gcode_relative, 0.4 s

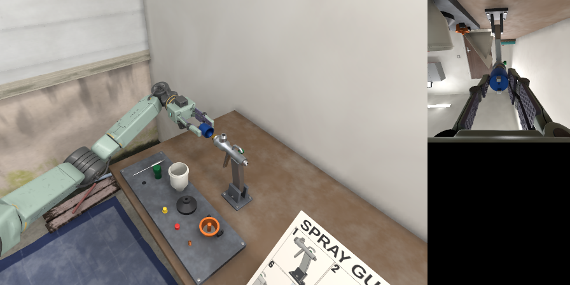R 809 123 986, 9 -100 0, 99 9 5, 36. Base. Camera 479 -380 1466, 45 60 -67, 83 -56 5

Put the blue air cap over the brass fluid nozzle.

G91 G1 X2.4 Y-11.8 Z-1.3 A0.0 B0.0 C0.0 S30.3
